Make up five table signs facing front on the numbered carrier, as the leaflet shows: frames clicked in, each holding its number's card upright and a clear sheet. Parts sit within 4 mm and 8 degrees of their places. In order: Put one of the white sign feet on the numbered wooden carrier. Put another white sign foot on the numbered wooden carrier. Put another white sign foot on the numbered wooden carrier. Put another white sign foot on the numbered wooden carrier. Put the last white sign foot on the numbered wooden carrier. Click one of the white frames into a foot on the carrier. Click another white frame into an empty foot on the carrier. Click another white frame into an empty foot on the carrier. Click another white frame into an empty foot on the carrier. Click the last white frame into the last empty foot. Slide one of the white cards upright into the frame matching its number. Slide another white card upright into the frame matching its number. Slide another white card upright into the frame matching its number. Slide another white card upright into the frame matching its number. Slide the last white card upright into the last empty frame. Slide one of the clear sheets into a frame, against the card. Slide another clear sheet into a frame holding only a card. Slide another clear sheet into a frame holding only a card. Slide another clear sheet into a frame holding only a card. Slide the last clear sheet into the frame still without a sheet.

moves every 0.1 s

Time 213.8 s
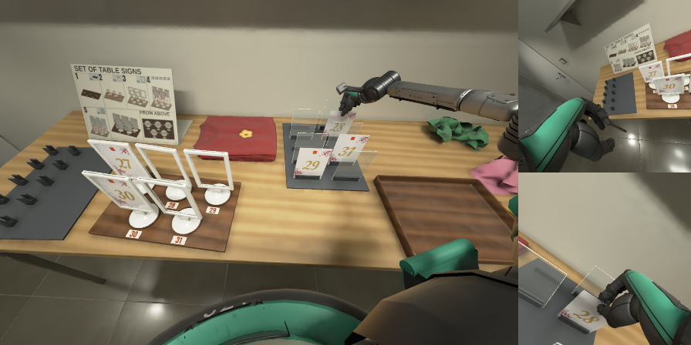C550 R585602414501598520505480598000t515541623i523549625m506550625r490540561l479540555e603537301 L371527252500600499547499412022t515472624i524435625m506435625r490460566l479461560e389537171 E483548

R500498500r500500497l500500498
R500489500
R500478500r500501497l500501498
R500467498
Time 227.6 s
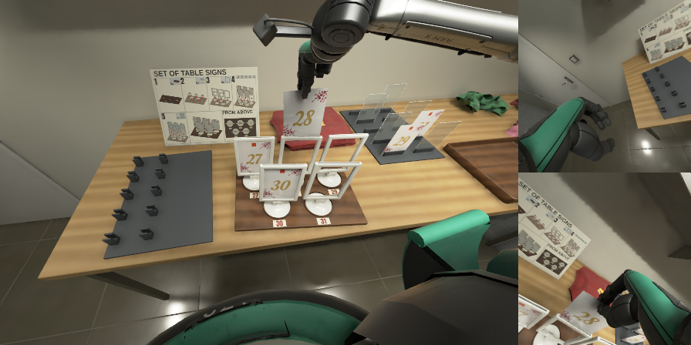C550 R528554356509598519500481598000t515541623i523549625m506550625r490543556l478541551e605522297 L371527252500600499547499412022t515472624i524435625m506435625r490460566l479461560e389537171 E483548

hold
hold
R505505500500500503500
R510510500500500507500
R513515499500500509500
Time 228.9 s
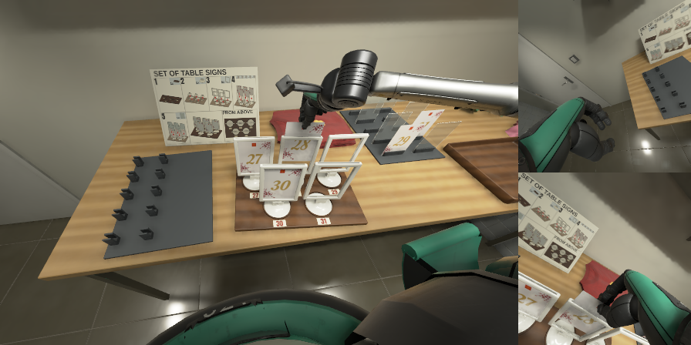C550 R533577356497599517500483599000t515541623i523549625m506549625r490543556l478541551e613531289 L371527252501600499547499412022t515472624i524435625m506435625r490460566l479461560e389537171 E483548

R500519500498496500500
R500512500
R500505501
hold
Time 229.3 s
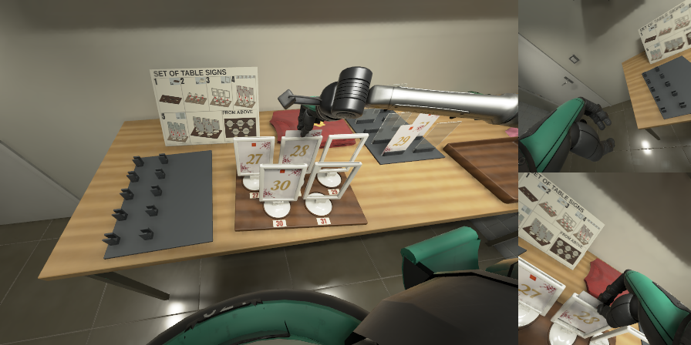C550 R533583356497599515496485599000t515541623i523549625m506549625r490543556l478541551e614532289 L371527252500600499547499412022t515472624i524435625m506435625r490460566l479461560e389537171 E483548

hold
hold
R499499499t503522490i497488494m499488493
Rt501500500i500501500m500499500
Rt500499500m500501500
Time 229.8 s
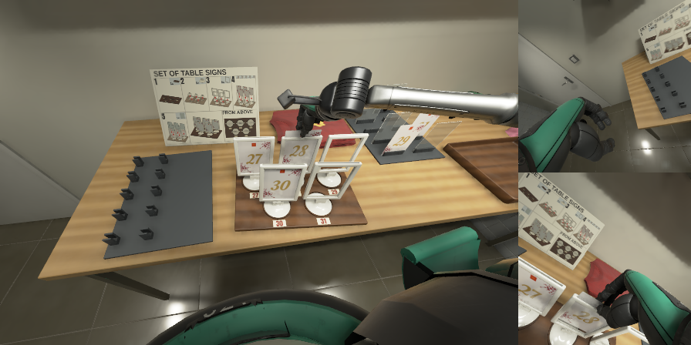C550 R533582356497599515496485599000t515539624i526549625m505550625r490543556l478541551e613532289 L371527252500600499547499412022t515472624i524435625m506435625r490460566l479461560e389537171 E483548

Ri498502501m501502500
Rt500499499i500501500m500502499
Ri500502500m500502500
R500500500t500492500i500511500m500510500r500500503l500499502
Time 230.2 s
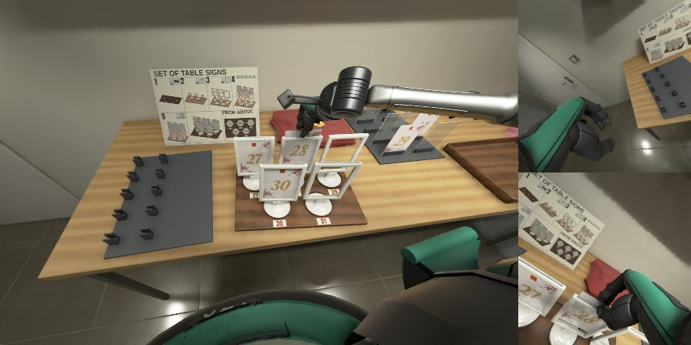C550 R532582356497599515496485599000t515537623i524552626m506553625r490543556l478541551e613532289 L371527252500600499547499412022t515472624i524435625m506435625r490460566l479461560e389537171 E483548

Rt500488501i501517501m500513500r500499504l501498505
Rt500492501i500511500r501497504l500499504
Rt500498501r500499505
R500495501i499500499r500499505l500500502
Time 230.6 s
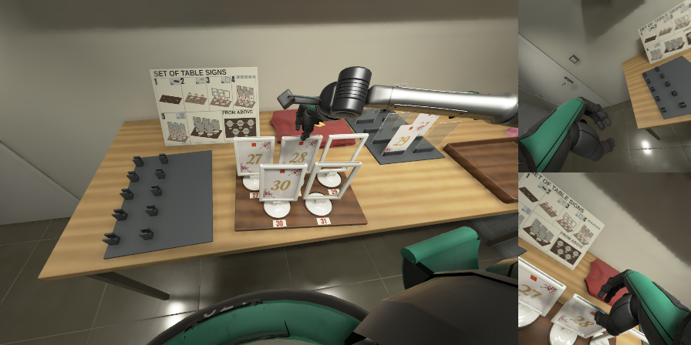C550 R532582356497599515496485599023t515527624i524565626m506565625r490540561l478540556e613532289 L371527252500600499547499412022t515472624i524435625m506435625r490460566l479461560e389537171 E483548

R502484503r500500504e501493500
R507481512500499500500l501500502
R515496527501497499500r500500501
R521514537502496499500r500500501l500500502
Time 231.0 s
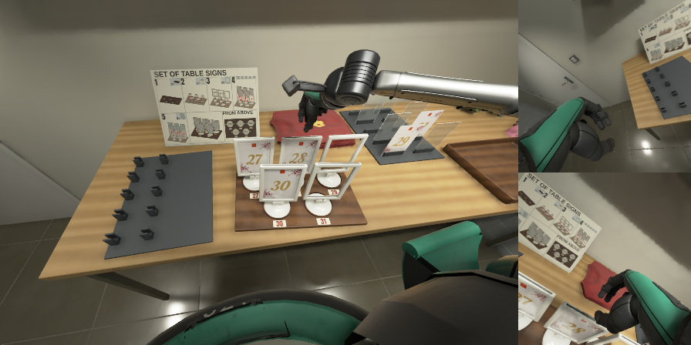C549 R535578362497599515495485599022t515528625i523565625m506566625r490540565l479540558e614531289 L371528252501600499547499412022t515472624i524435625m506435625r490460566l479461560e389538171 E483548

R523521538l500500501
R518517530501499500500
R510510516l501499501
hold
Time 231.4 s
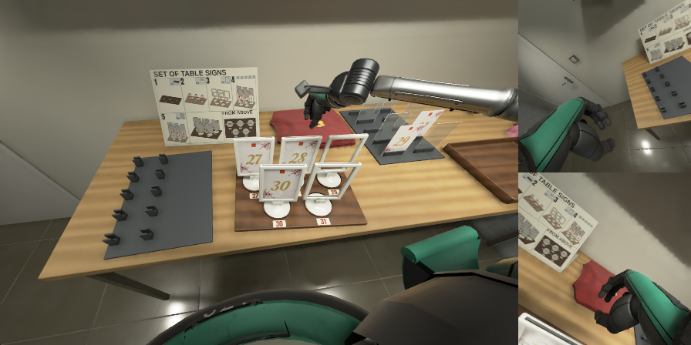C550 R542585373497599516492484598022t515528625i523565625m506566625r490540566l478539559e613532289 L371527252500600499547499412022t515472624i524435625m506435625r490460566l479461560e389537171 E483548

hold
hold
hold
B500498500
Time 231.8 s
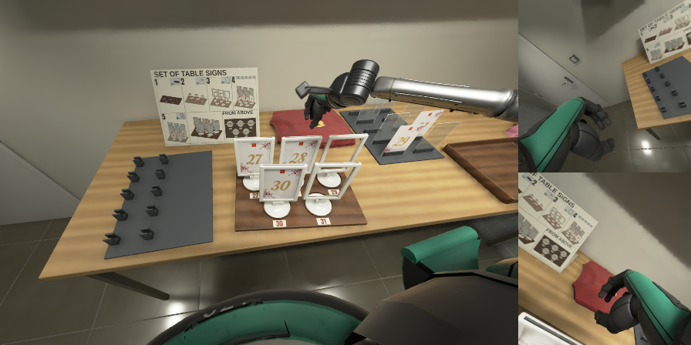C550 R542585373497599517492483598022t515528625i523565625m506566625r490540566l479539560e613532289 L371528252501600499547499412022t515472624i524435625m506435625r490460566l479461560e389538171 E483548

B499494500
B498489500
B497484501
B496479501
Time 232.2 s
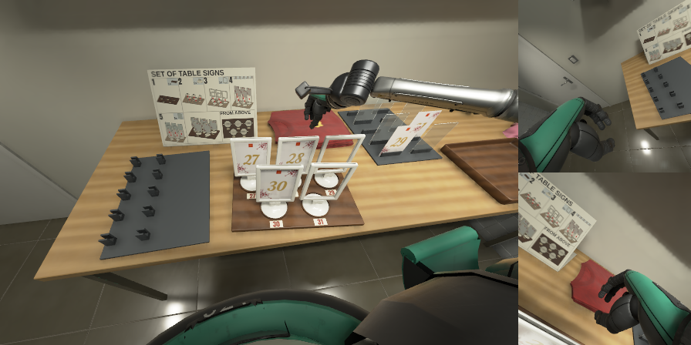C550 R542585373497599517492483598022t515528625i523565625m506566625r490540566l479539560e614532289 L371528252501600499547498412022t515472624i524435625m506435625r490460566l479461560e390538171 E483548

B495474501
B494469501
B493464501
B492460501
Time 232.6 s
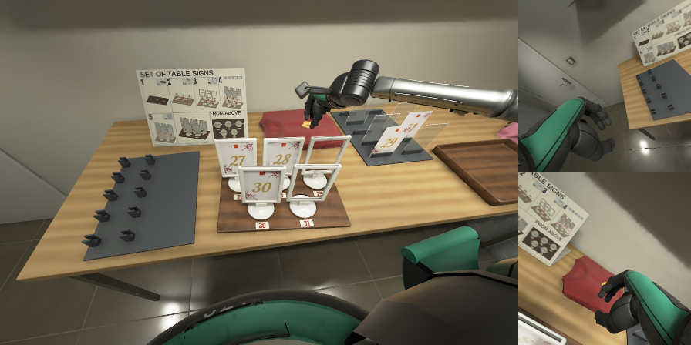C550 R542585373497599517492483598022t515528625i523565625m506566625r490540566l479539560e614532289 L371528252501600499547498412022t515472624i524435625m506435625r490460566l479461560e390537171 E483548

B492457501
B492454502
B491451501
R500500501 B490448501
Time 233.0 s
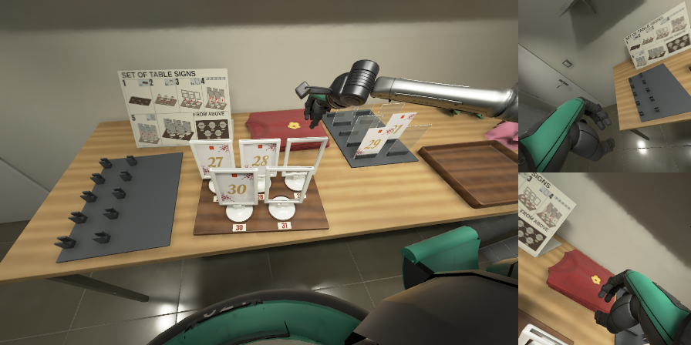C550 R542585373497599517492483598022t515528625i523565625m506566625r490540566l479539560e614532289 L371528252501600499547499412022t515472624i524435625m506435625r490460566l479461560e389538171 E483548

B490446502
B490444502
B489443502
B489443501
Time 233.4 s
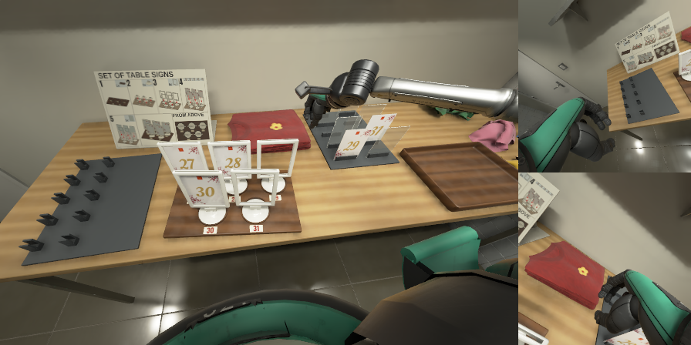C550 R542585373497599517492483598022t515528625i523565625m506566625r490540566l479539560e613532289 L371528252501600499547499412022t515472624i524435625m506435625r490460566l479461560e389538171 E483548

B489443502
B489443502
B489444502
B490445501
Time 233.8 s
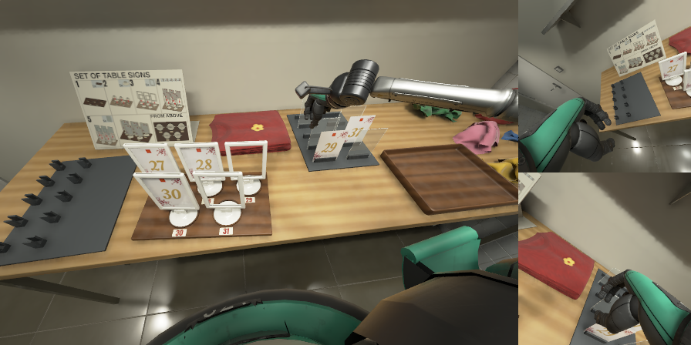C550 R542585373497599517492483598022t515528625i523565625m506566625r490540566l479539560e613532289 L371527252500600499547499412022t515472624i524435625m506435625r490460566l479461560e389538171 E483548

B490447501
B491449502
B491452502
B492455502
